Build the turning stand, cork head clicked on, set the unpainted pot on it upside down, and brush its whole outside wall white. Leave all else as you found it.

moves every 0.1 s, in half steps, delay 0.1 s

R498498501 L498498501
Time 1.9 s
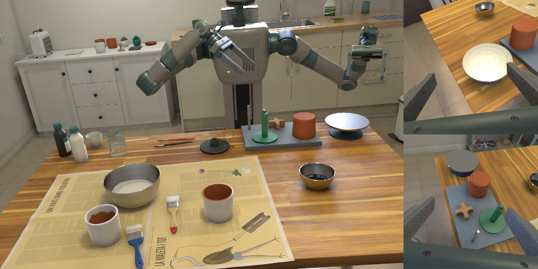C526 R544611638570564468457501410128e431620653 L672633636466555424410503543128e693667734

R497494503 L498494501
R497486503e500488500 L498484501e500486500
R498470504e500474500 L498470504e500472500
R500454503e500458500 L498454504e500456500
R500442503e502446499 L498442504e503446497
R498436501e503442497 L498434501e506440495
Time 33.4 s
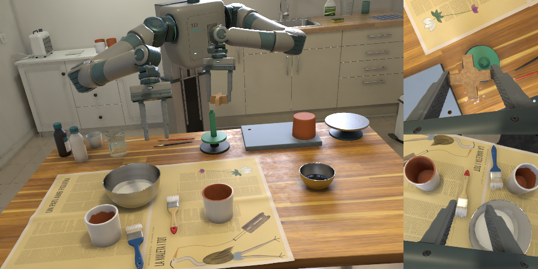C526 R453626509504588453400500492052e382589585 L503633601491595471404500529074e587586642

L489498499
hold
hold
hold
hold
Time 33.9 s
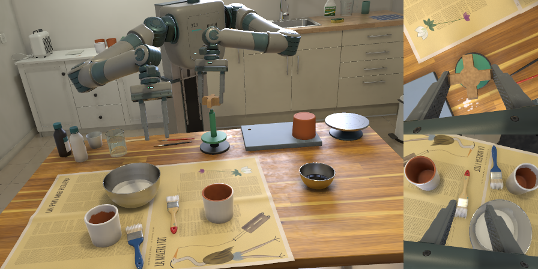C526 R453626509504588453400500492052e382589585 L500633600490595470404500530074e586587641

hold
hold
L501498504
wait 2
L500512503
L498526501
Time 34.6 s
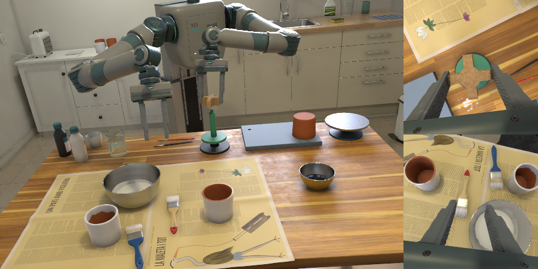C526 R453626509504588453400500492052e382589585 L499633600491595470404500530074e586587641

L500536503
L500534503
L500532503
L500530503
L500528500
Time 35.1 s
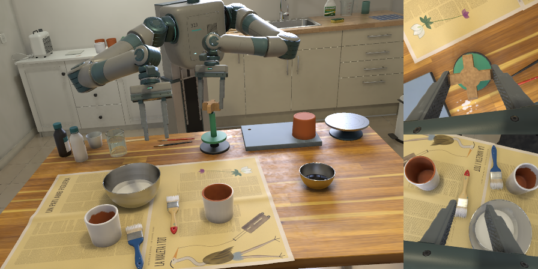C526 R453626509504588453400500492052e382589585 L499640600491595471405500530074e586591642

L500532500
L502536499
L502540499
L502536499
L501532502
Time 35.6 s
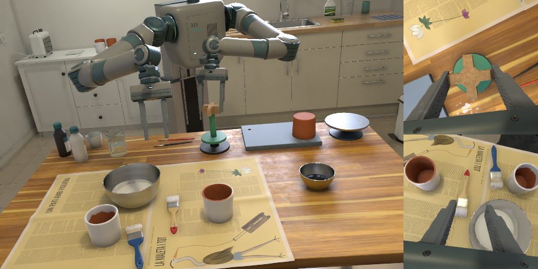C526 R453626509504588453400500492052e382589585 L499643599491595469405500530074e586593643

L503514503503500500490
L502500506502500499490
L504488507502500499490
L502478509
hold
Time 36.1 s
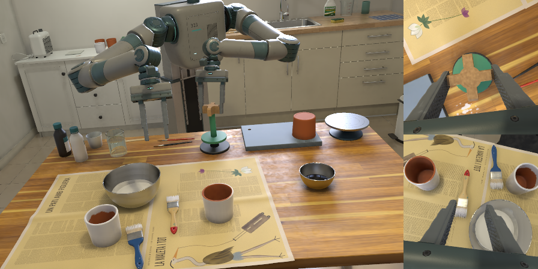C526 R453626509504588454400500492052e382589585 L499644599491595470405500530074e586593643

L501484507
hold
hold
L500496503
hold
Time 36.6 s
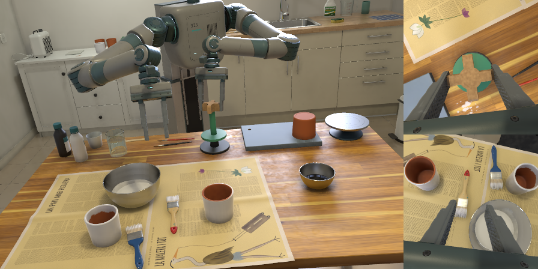C526 R453626509504588453400500492052e382589585 L499642600491595470405500530074e586592642

hold
L500506503
L503514503500500500526
L503514503
L503508503
hold
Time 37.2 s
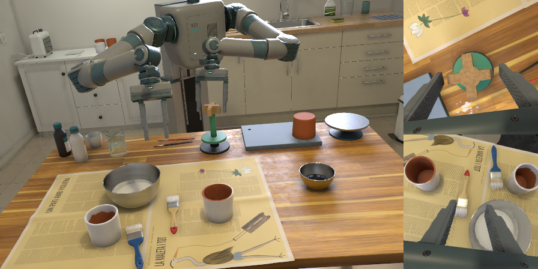C526 R453626509504588453400500492052e382589585 L499643600491595470405500530100e586593643

L501492504
L504458515
L512420527500498500528
L539408535498494501500
L571420532498486501500
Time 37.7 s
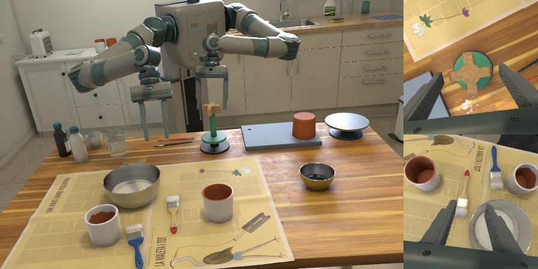C526 R453626509504588453400500492052e382589585 L500636602491595470404500529121e588588642

L601456525498480501500
L621484517500474500500
L629506513499472498500
L633512510499472498500
L633514510497472500500
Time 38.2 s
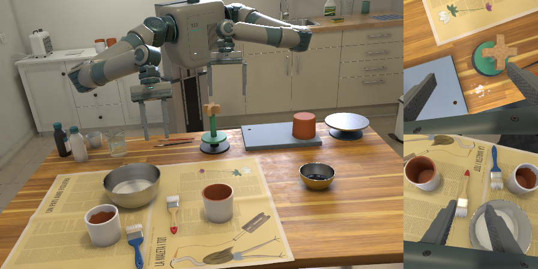C526 R453626509504588453400500491052e382589585 L523629607495595468401500514128e607586653

L633514510497472500500
L633512510497472500500e582506580
L631512511499470498500e576502580
L631512511499470498500e574500584
L632514513499470498500
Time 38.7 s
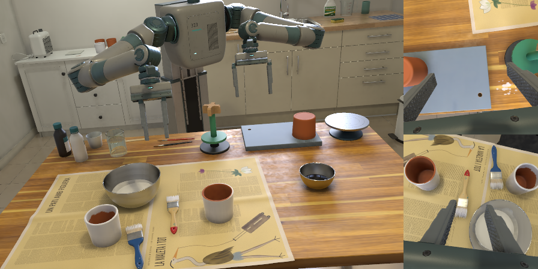C526 R453626509504588453400500492052e382589585 L548632608501594466400500495128e621588667

L634512512497472500500
L633512510497472500500
L631518509497470500500
L629526505497470500500
L612546498499474498500
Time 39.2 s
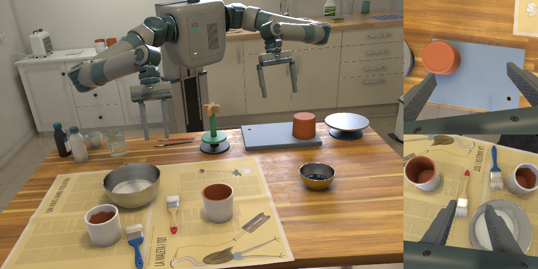C526 R453626509504588453400500492052e382589585 L576635610509594466403499474128e634589687

L594562488499482498500
L565582478499490498500
L544586474
L520564481
L510532490
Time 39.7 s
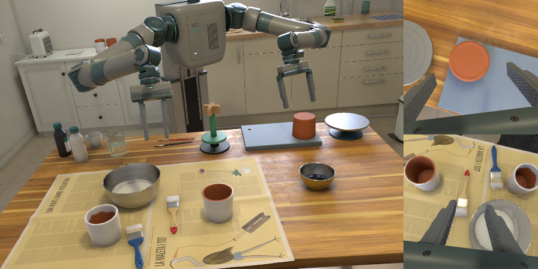C526 R453626509504588453400500492052e382589585 L595649607513593467408499462128e638596697

hold
hold
hold
L502516496e497504497
L504536486e494510492
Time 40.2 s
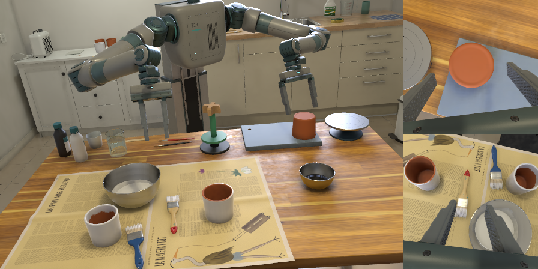C526 R453626509504588453400500492052e382589585 L596654606514593466408500462128e637598697

L506552479499500498500e488522489
L508552478499502498500
L506542485
L505528491
L502514496
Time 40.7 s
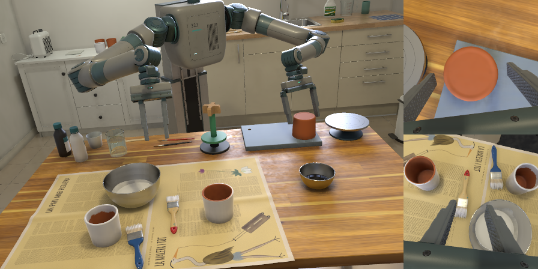C526 R453626509504588453400500492052e382589585 L597664601514593466407500462128e635602695

hold
hold
L500498503500500500460
L500498503500500500460
L500498503500500500460
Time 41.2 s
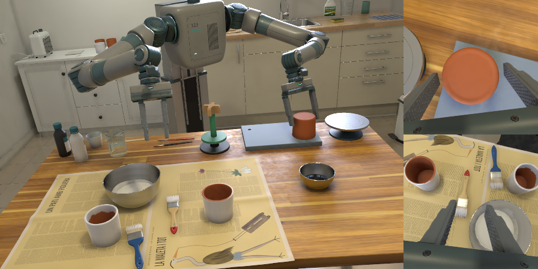C526 R453626509504588453400500492052e382589585 L597665601514593466407500462101e635603695

L501498502500500500460
L501498502500500500490
L501498502500500500490
L500498503500500500490
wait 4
L500484503
L496468501
L474434500
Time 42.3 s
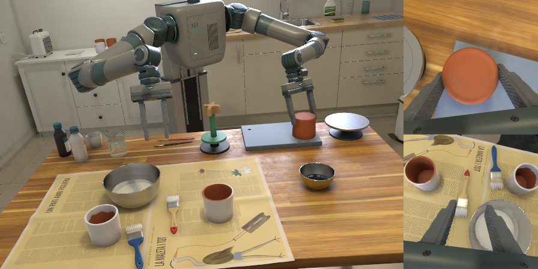C526 R453626509504588453400500492052e382589585 L597664601514593466407500462092e635602695

L447408502
L427388503497500500500
L420384504
L419384502e477444434
L419386502e474438431
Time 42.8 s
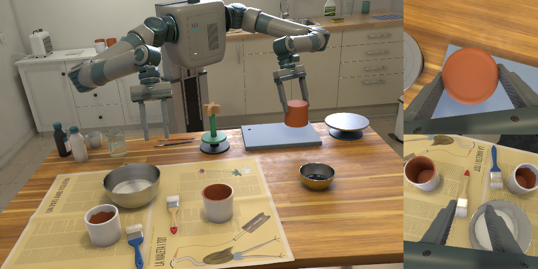C526 R453626509504588453400500492052e382589585 L585645601514593466407500462092e632593685

L417386503
L414388503e467420429
L404398503500504500500e462414428
L396412503500510500500e454400429
L380436503500522500500e450408433
